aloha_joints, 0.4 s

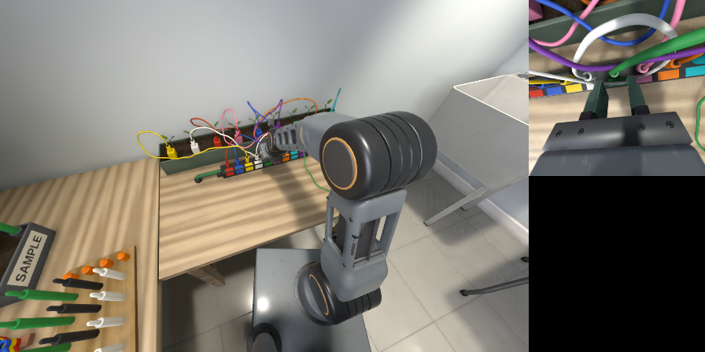R joints -18 15 117 6 18 -7, 518 159 76, 46 19 -87, 35 -94 -2, 32. Torso joints 343. Base. Head 1 53. Camera 14 168 603, 60 1 -80, 2 -100 0
[-0.322, 0.269, 2.042, 0.100, 0.311, -0.116, 0.34, 0.343, 0.000, 0.000, 0.000, 0.017, 0.924]

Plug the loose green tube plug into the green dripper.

[-0.334, 0.080, 2.067, -0.051, 0.588, -0.124, 0.34, 0.343, 0.000, 0.000, 0.000, 0.016, 0.924]
